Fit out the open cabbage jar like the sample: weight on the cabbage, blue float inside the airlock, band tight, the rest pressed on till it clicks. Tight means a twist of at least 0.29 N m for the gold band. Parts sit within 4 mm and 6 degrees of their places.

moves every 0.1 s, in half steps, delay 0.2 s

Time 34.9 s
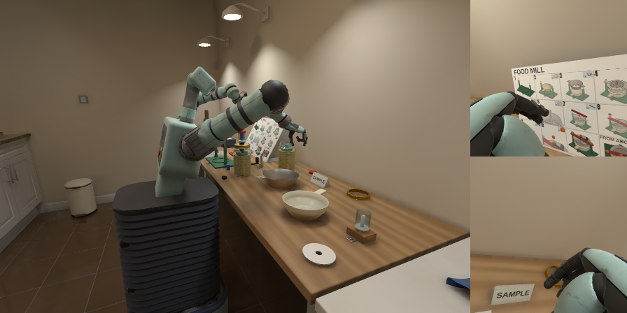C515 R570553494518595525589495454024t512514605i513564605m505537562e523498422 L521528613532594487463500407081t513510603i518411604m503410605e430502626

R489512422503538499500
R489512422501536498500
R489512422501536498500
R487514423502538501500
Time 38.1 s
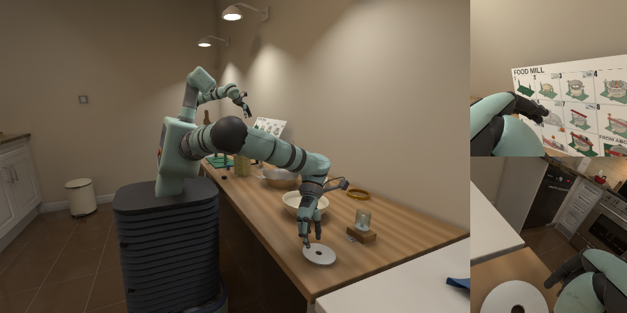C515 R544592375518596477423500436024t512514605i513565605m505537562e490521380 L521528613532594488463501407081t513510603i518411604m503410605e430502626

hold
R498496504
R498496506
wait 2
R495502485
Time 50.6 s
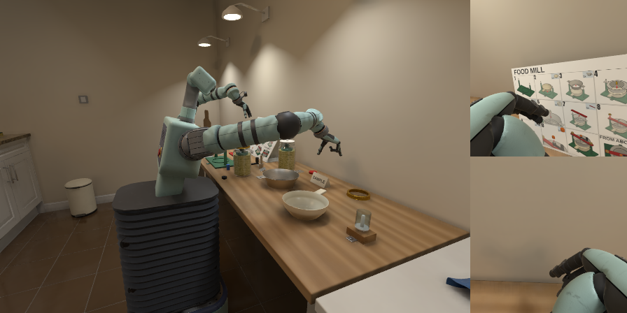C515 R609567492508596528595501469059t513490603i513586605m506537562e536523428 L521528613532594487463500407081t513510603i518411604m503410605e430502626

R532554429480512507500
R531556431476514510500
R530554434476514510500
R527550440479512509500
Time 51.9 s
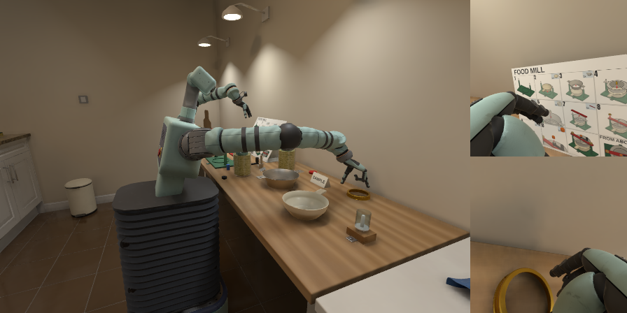C515 R622590464500600500588500453059t513490603i513586605m506537562e539532434 L521528613532594488463501407081t513510603i518411604m503410605e430502626

Rt498486492i503517491m498529532
Rt499482489i504523486m498555532
Rt500485489i504517489m499566516
Ri503512490m500548500
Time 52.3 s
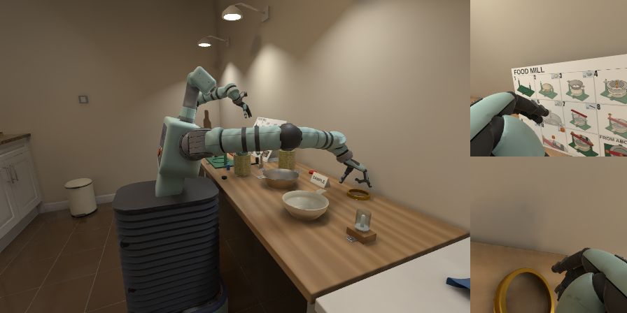C515 R622590464500600500588500453081t512478597i515599599m503558593e539532434 L521528613532594488463501407081t513510603i518411604m503410605e430502626

Rt501496495i502507493m500525494
Ri501505494m500511495
Rt499500499i500504495m500506497
Rt500500499
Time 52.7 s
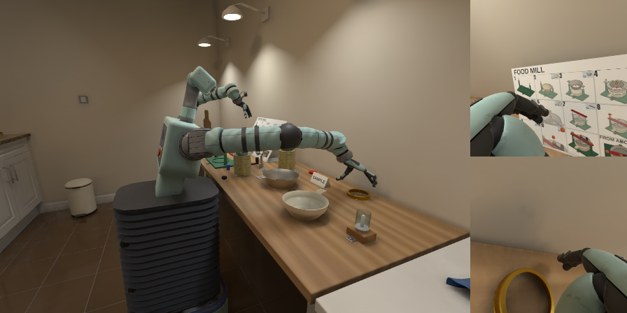C515 R622590464500600500588500453081t513469589i518610592m503607593e539532434 L521528613532594488463501407081t513510603i518411604m503410605e430502626

Ri500499499
R501500498t500504504i500489508m500496504
R511510494t500509508i500486510m500490508
R516520492t500511509i500487509m500488509
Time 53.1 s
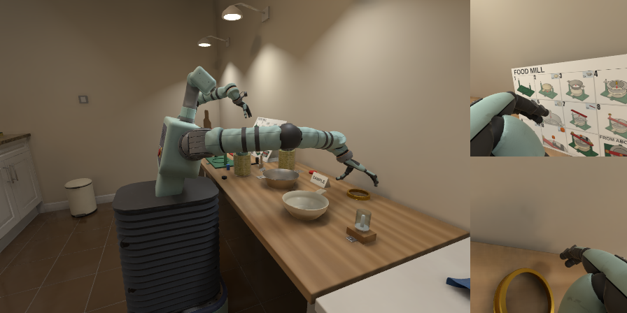C515 R622590464500600500588500453081t513469589i518609591m503610591e539532434 L521528613532594488463501407081t513510603i518411604m503410605e430502626

R512528492t500509507i500494504m500489508
R504530495t500506504i500495503m500495503
R499528497t500504502m500495503
R496520498t500503502i500499500m500499500
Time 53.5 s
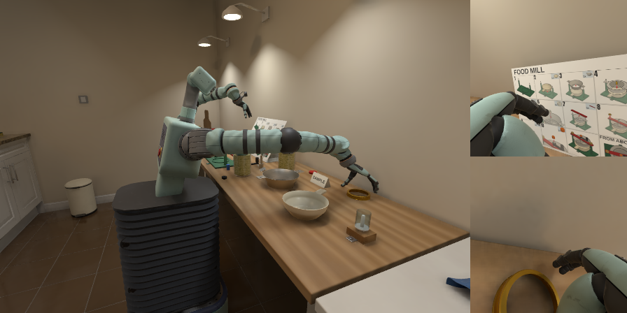C515 R625597463499600500588501453081t513480598i518597599m503597601e540537437 L521528613532594488463500407081t513510603i518411604m503410605e430502626

R496508500t500501500i500495502m500495502
Rt500497498i500499501m500499501
R496496498498500499500t500502500i500501500m500501500
Rt500506502i500498501m500498501
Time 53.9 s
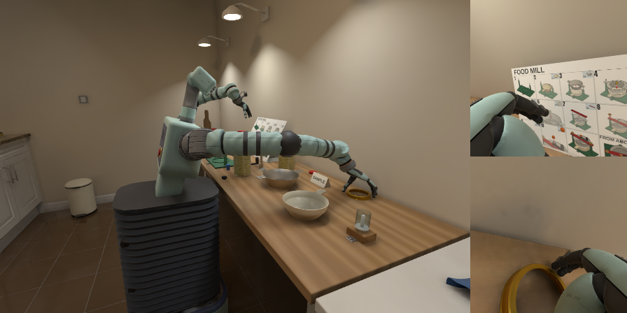C515 R625600463500600500588500453081t513483600i518593601m503594603e540539438 L521528613532594488463501407081t513510603i518411604m503410605e430502626

Rt500499500i500500501m500499501
Rt500501501i500496503m500495503
Rt500502501i500495502m500495502
Rt500504502i500492503m500494501
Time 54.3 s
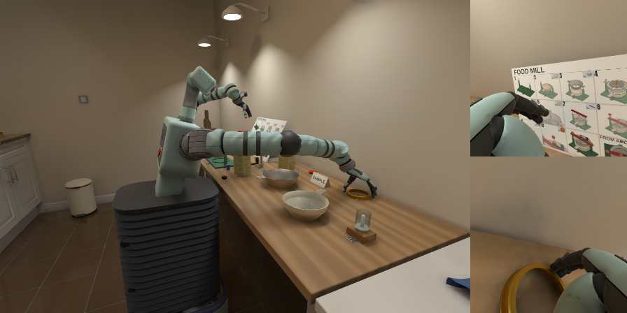C515 R625600463500600500588500453081t513484600i518594602m503593604e540539438 L521528613532594488463501407081t513510603i518411604m503410605e430502626

Rt500505503m500494501
Ri500498501m500495500
Rt501500500i500503499m500494500
Rt500504501i500496501m500499500
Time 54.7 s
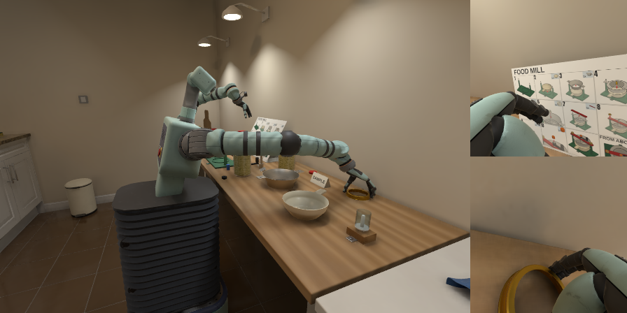C515 R625600463500600500588500453081t512487602i518588605m503586605e540539438 L521528613532594488463501407081t513510603i518411604m503410605e430502626

Rt500515504i500488503m500496501
Rt500527505i499481504m500493501
Rt500531504i499480503m500490501
hold
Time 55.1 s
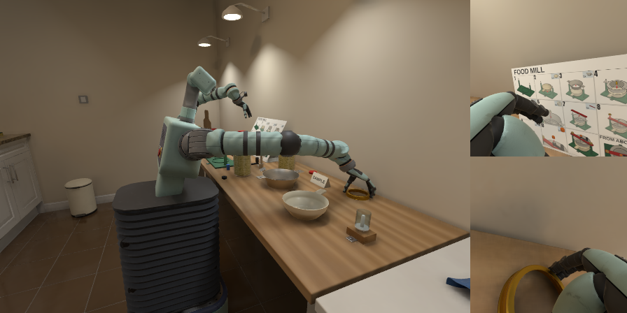C515 R625599463500600500588500453081t512488603i518586605m503585605e540539438 L521528613532594488463501407081t513510603i518411604m503410605e430502626

R498500499m501490500
hold
hold
R496478500
R494458504
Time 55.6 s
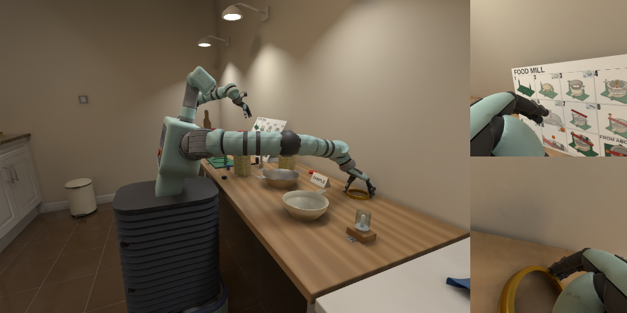C515 R625599463500600500588500453081t512489603i518585605m503585605e540539438 L521528613532594488463501407081t513510603i518411604m503410605e430502626

R486446514501490498500
R476444522500480500500
R466446534500472500500
R463446541500468500500e491478475
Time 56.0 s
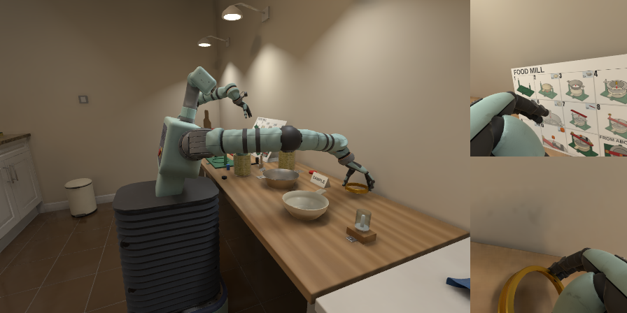C515 R623590466500600500591500460081t512489603i518585605m503585605e539532434 L521528613532594488463500407081t513510603i518411604m503410605e430502626

R460446544500466500500
R459446546502466501500
R459446546502466501500t502530503m500490500
R460446544500466500500
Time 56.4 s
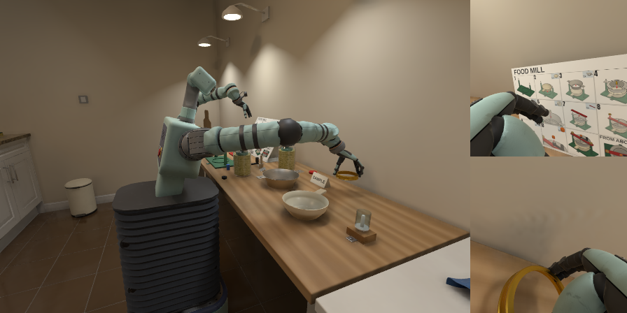C515 R615578476501600500599499484081t512489603i518585605m503585605e536526428 L521528613532594488463500407081t513510603i518411604m503410605e430502626

R462446545499466502500
R462446545501466503500
R458444548502466501500
R458442548500466500500
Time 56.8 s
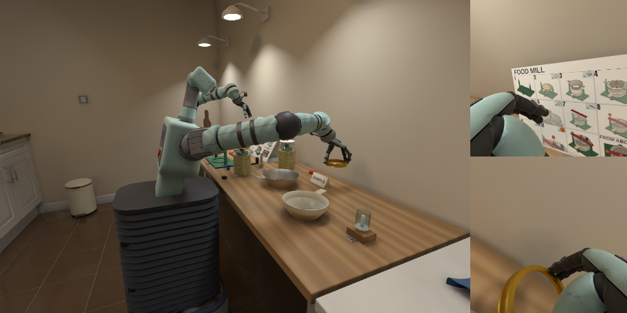C515 R607567486500600500600500510081t513489603i518585605m503585605e534521426 L521528613532594488463500407081t513510603i518411604m503410605e430502626

R459442546500466500500
R461448542502466501500
R464452539502468501500
R468456536500470500500
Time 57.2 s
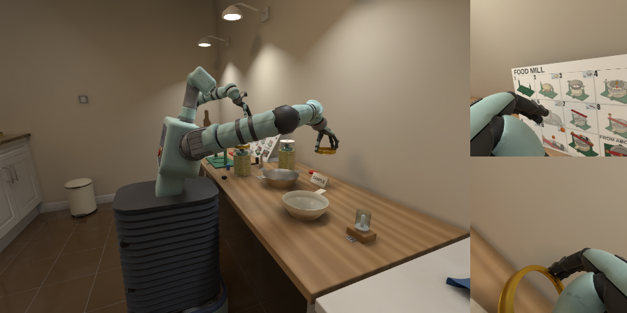C515 R598555496501600500594499535081t513489603i518585605m503585605e533516426 L521528613532594488463500407081t513510603i518411604m503410605e430502626

R473466528500478500500
R482474518500486500500
R490484509499492502500
hold
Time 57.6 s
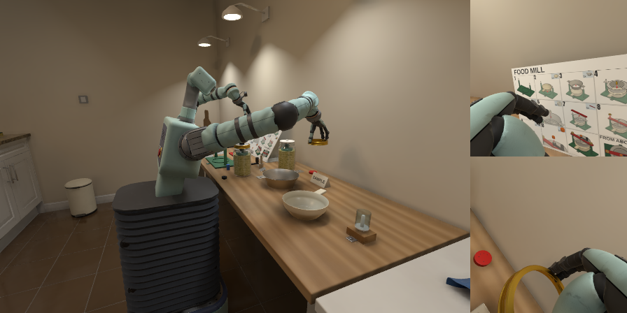C515 R593548503501600500586499551081t513489603i518585605m503585605e533513428 L521528613532594488463500407081t513510603i518411604m503410605e430502626

R498498499502500501500
hold
Rt500529503
B500501500
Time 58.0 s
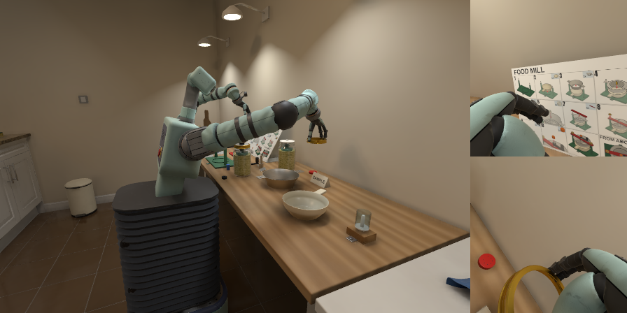C515 R592548503500600500585500552081t513489603i518585605m503585605e533513428 L521528613532594488463500407081t513510603i518411604m503410605e430502626

B500507500
B500519501
B500532501
B499544501
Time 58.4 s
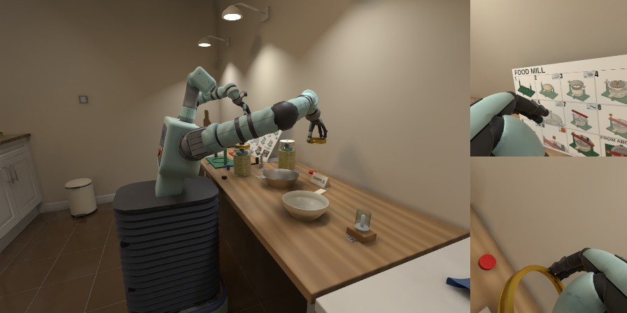C515 R592548505500600501585500552081t513489603i518585605m503585605e532513431 L520527615532594488463501407081t513510603i518411604m503410605e428502630

B499553502
B499558502
B499561502
B499560502
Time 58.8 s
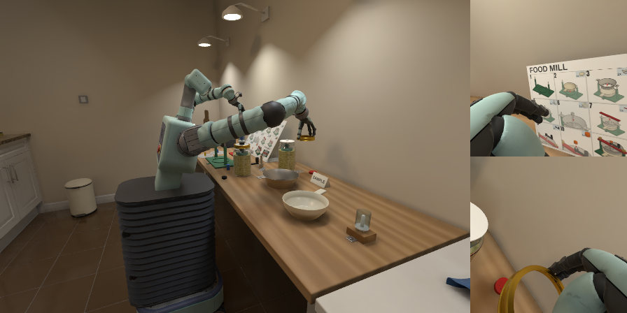C515 R583548529500600500585500552081t513489603i518585605m503585605e525513453 L511528639532594488463500407081t513510603i518411604m503410605e420502651

B499556502
B499549502
B500539502
B500527501
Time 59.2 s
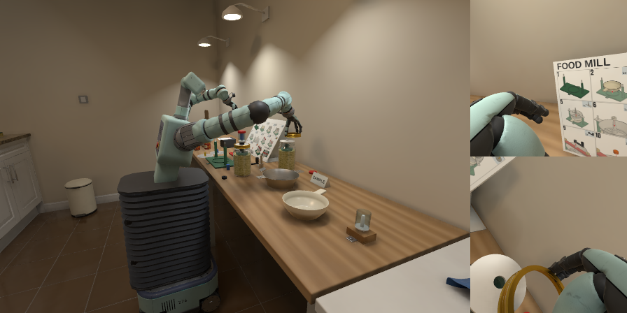C515 R574548554500600500585500553081t513489603i518585605m503585605e516513476 L501528663532594488464500407081t513510603i518411604m503410605e411502674

Rt499529503m501489500 B500514500
hold
hold
hold
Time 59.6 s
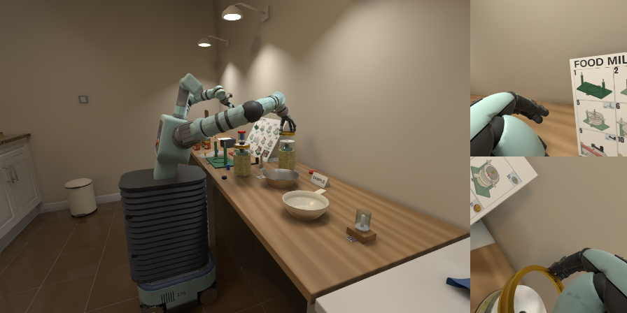C515 R572548560500600500585500553081t512489603i518585605m503585605e514514484 L499528670532594488464500407081t513510603i518411604m503410605e408502681

hold
hold
hold
hold
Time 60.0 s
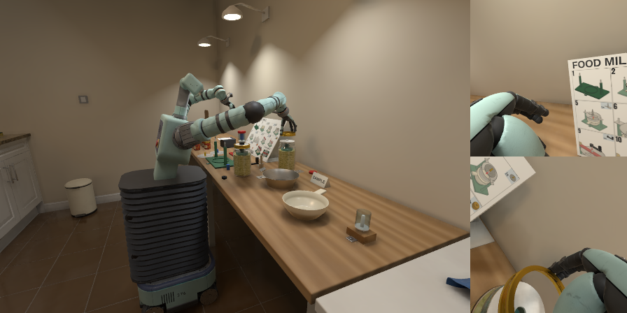C515 R572548560500600500585500553081t512489603i518585605m503585605e514513484 L499528669532594488464500407081t513510603i518411604m503410605e408502681

hold
R498512495
R498528495t501528504m501489501
R498530495
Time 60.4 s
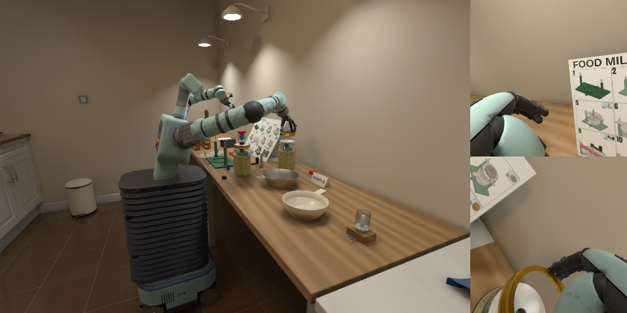C515 R572549560500600500585500553081t512489603i518585605m503585605e514514483 L499528669532594488464501407081t513510603i518411604m503410605e408502681

R499526493
R500522496
R498518499
R498518499
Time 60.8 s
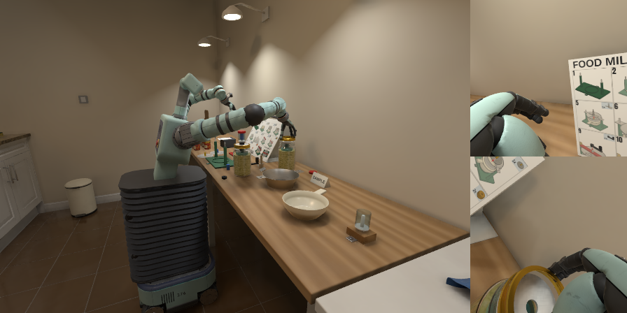C515 R572556559500600500585500553081t512488603i518585606m504585606e514517482 L499528669532594488464500407081t513510603i518411604m503410605e408502681

R498514499t502529504i498482502
R499508497
hold
R499504497
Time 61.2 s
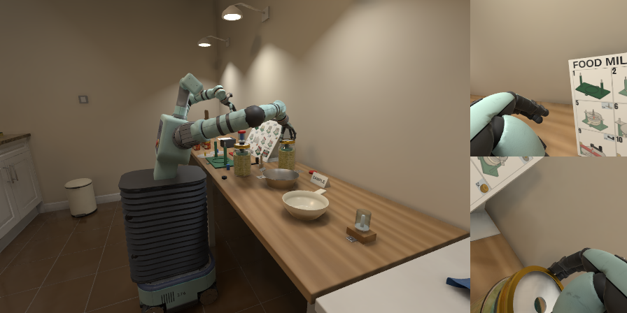C515 R572558559500600500585500553081t512488603i518584605m504585606e515518482 L499528669532594488464500407081t513510603i518411604m503410605e408502681

R501504498501500498500
R499504497501506498500t503534503i499480502m500488500
R500504496501538498500t503537503i499479502
R500506494501572498500i498478502m501487500
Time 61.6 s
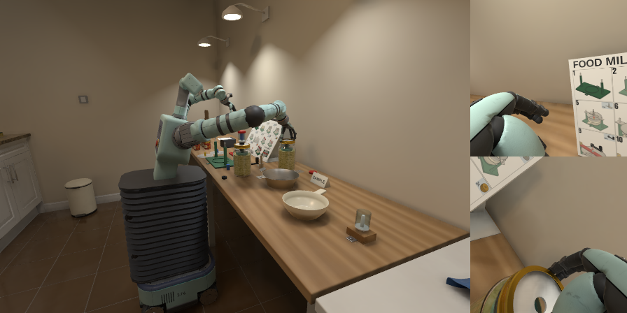C515 R572558559499600500586501552081t512488603i518584605m503585606e515518483 L499528669532594488464500407081t513510603i518411604m503410605e408502681

R502506494501586498500
R502508496501590498500
R502508494499592497500
R500508494499592497500
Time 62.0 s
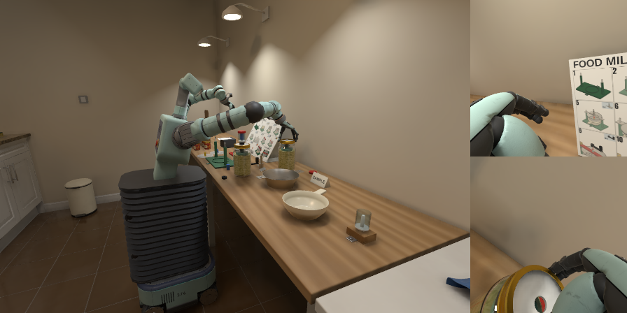C515 R573559559499600500600501495081t513489603i518584605m504585606e516513492 L499528669532594488464500407081t513510603i518411604m503410605e408502681

R500508494499590497500
R499508493497590497500
R499508493497592497500
R499506493499584497500
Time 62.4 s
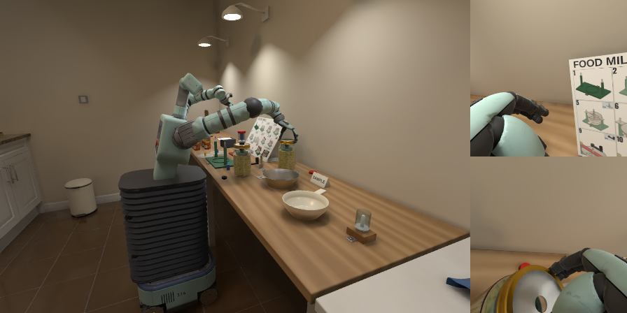C515 R573559558499600500574501433081t514488603i518584605m504584606e516510510 L499528669532594488464500407081t513510603i518411604m503410605e408502681

R498506495497552497500
R497506497496520498500t500537503
hold
hold
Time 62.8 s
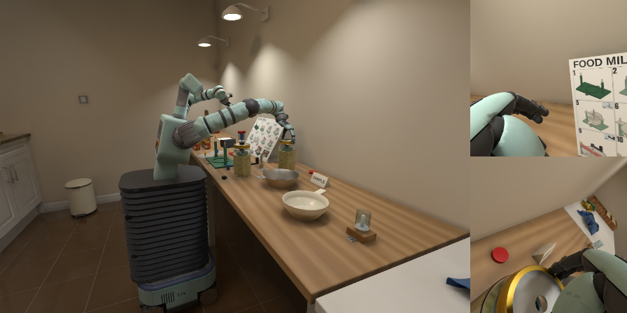C515 R573559558499600501542501409081t513488603i518584606m504584606e514511522 L499528669532594488464500407081t513510603i518411604m503410605e408502681

Rt500528504i499484502m500491500
Rt500509502i500495501m500497500
Rt500499500i500501500m500501500
Rt500499499i500501500m500501500
Rt500499499i500502500m500502500
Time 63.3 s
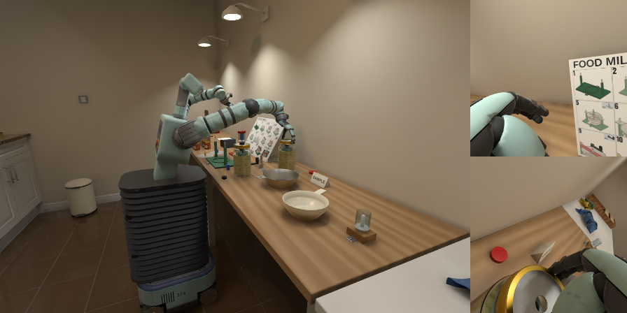C515 R573559558500600500541501409081t513486602i518585605m503585606e514511522 L499528669532594488464500407081t513510603i518411604m503410605e408502681

Rt500499499i500501500m500503500
Rt500497498i500505498m500508498
Rt498495497i500509495m500509497
Rt498497497i500509494
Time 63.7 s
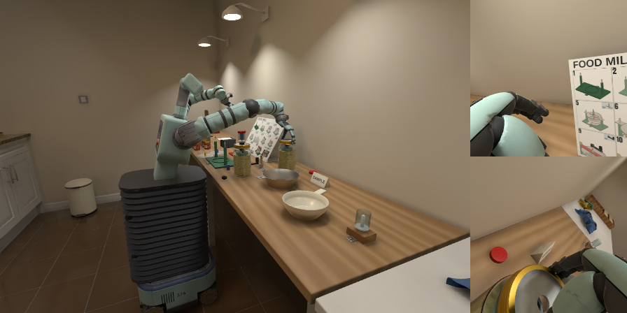C515 R573560558500600500541500409081t513483600i518588604m503588605e514511522 L499528669532594488464500407081t513510603i518411604m503410605e408502681

Rt499499499i500509494m500504498
Rt501503502i500503498
Ri499500500
Rt501503501i500498502
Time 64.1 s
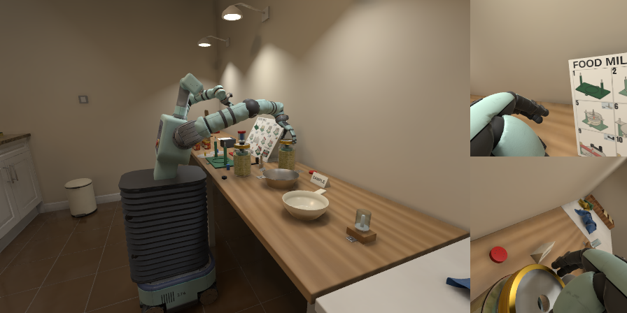C515 R573560558500600499542500409081t512481599i518597599m503596602e514511522 L499528669532594488464500407081t513510603i518411604m503410605e408502681

Ri500498501
R499498497500492500500
R498496499500452500500
R497492501502410501500e513494412
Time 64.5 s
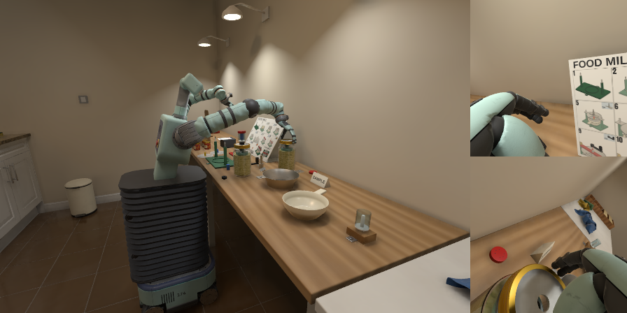C515 R573560558500600499544499410081t513483600i518595601m503596602e514511521 L499528669532594488464500407081t513510603i518411604m503410605e408502681

R496492500502392501500e512506394
R496496498503390499500e507516395
R496496498503390499500
R496496498502388501500
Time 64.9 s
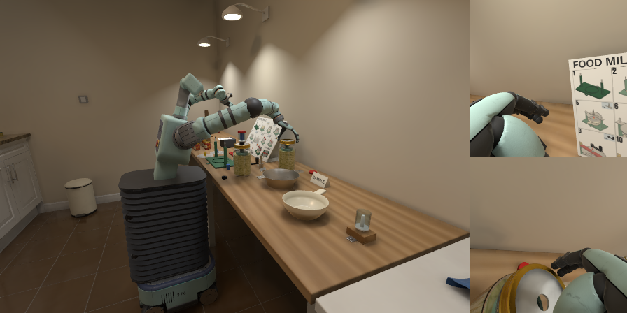C515 R573559559500600499593500464081t513484600i518595601m503596602e516511500 L499527669532594488464501407081t513510603i518411604m503410605e408502681

R496498498502388501500
R497498497502396501500t500501501i500497502m500496502
R499496497503436499500t500504502i500495503m500494503
R501496498503478499500i500494503
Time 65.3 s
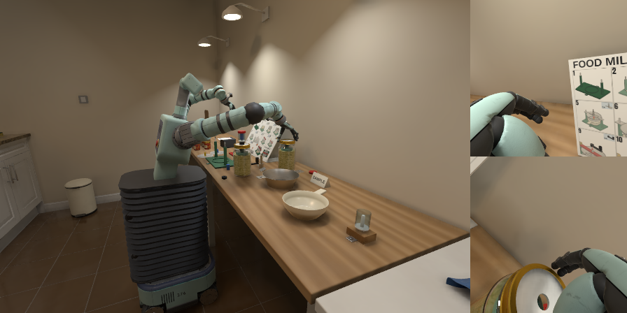C515 R572559559500600499590501544081t513484600i518595601m503595603e515517483 L499528669532594488464500407081t513510603i518411604m503410605e408502681

Rt500506503i500493503m500494502
Ri500494502m500495500
Rt500505502i500501500m500495500
Rt500501500m500499500
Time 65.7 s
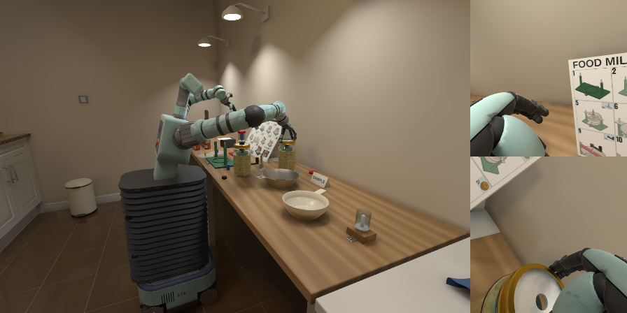C515 R572559559500600500585500553081t513488603i518589604m503588605e515518481 L499528669532594488464500407081t513510603i518411604m503410605e408502681

Rt500513503i500493502m500497501
Rt500527504i499482504m500492501
Rt501538503i499476504m500486501
R498498499500506500500
R500502500500536500500t501540502i499474504m501483500
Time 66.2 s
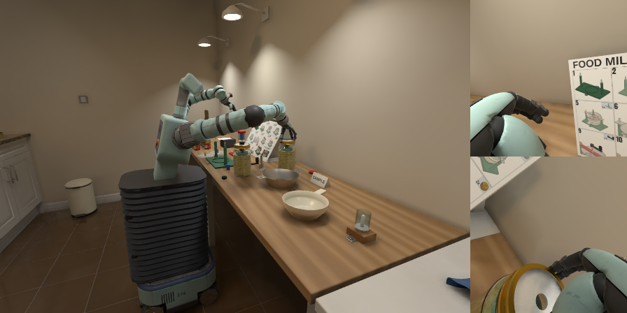C515 R572559559500600500585500553081t513491603i518588605m503587605e515518481 L499528669532594488464501407081t513510603i518411604m503410605e408502681

R503506499500570500500i499474503
R501506498500588500500t502541502
R501508498500592500500
R503508499498590499500
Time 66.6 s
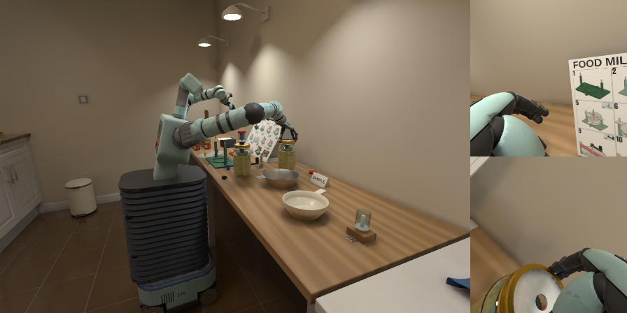C515 R572559559500600501599500512081t512490603i518587605m503586606e515514488 L499528669532594488464501407081t513510603i518411604m503410605e408502681

R501508498498590499500
R501508498498590499500
R502508496498590499500t505542503i499477503
R502508496498592499500
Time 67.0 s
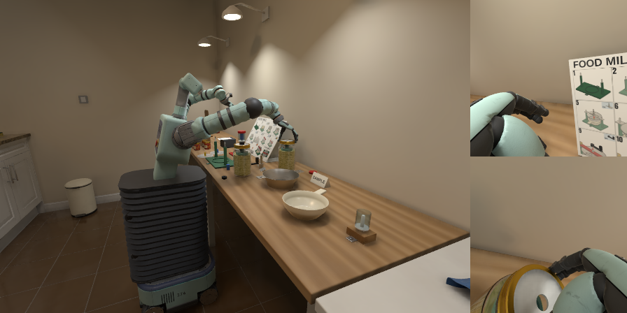C515 R573559559500600501585500447081t511489603i518586605m503586605e516510505 L499528669532594488464501407081t513510603i518411604m503410605e408502681

R501508498500584500500
R501508498500552500500
R501508498498518499500
R499508497498504499500t506541502i499476503m500484500
